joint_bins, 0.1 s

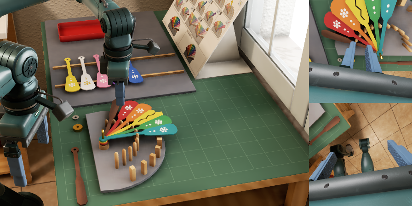R joints 108 45 -88 114 -72 98 -109, 386 -158 196, 0 0 -100, 0 -100 0, 110. L joints 99 41 -94 97 96 -91 64, 480 182 114, 0 2 -100, 15 -99 -2, 22. Torso joints 241. Base. Camera 715 -800 808, -12 81 -58, 99 15 0

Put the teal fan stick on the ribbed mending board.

128 128 128 128 128 128 128 255 128 118 129 122 129 127 144 50 127 128 128 128
